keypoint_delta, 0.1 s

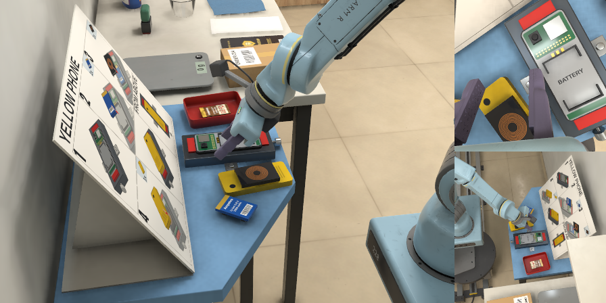R -9 567 813, -61 79 11, 20 1 98, 50. Camera 633, -1 60 80, 100 2 0

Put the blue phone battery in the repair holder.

R501501492499500503501500503
